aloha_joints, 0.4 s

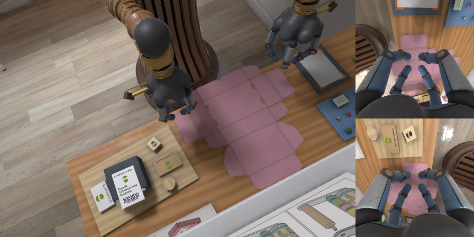R joints 23 -1 -27 114 -1 -101 -131, 570 -210 947, 21 0 -98, -69 71 -14, 36, tips 0 -28 179, 27 0 179, 0 28 179, -27 0 179. L joints 10 -1 -14 114 -1 -101 -132, 570 208 947, 21 0 -98, 70 70 15, 35, tips 0 28 179, 28 0 178, 0 -27 179, -28 0 179. Torso joints 569. Base. Camera 837 -270 1601, -33 8 -94, 42 91 -7
[0.178, -0.013, -0.250, 1.990, -0.017, -1.768, -2.296, 0.18, 0.000, 0.028, 0.179, 0.028, 0.000, 0.178, 0.000, -0.027, 0.179, -0.028, 0.000, 0.179, 0.403, -0.016, -0.468, 1.992, -0.017, -1.765, -2.290, 0.18, 0.000, -0.028, 0.179, 0.027, 0.000, 0.179, 0.000, 0.028, 0.179, -0.027, 0.000, 0.179, 0.569, 0.000, 0.000, 0.000]

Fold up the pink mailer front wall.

[0.173, 0.180, -0.243, 1.662, 0.036, -1.697, -2.286, 0.18, 0.000, 0.027, 0.179, 0.028, 0.000, 0.178, 0.000, -0.028, 0.178, -0.028, 0.000, 0.178, 0.335, 0.200, -0.495, 1.656, 0.072, -1.694, -2.186, 0.18, 0.000, -0.028, 0.179, 0.027, 0.000, 0.179, 0.000, 0.027, 0.179, -0.028, 0.000, 0.179, 0.569, 0.000, 0.000, 0.000]
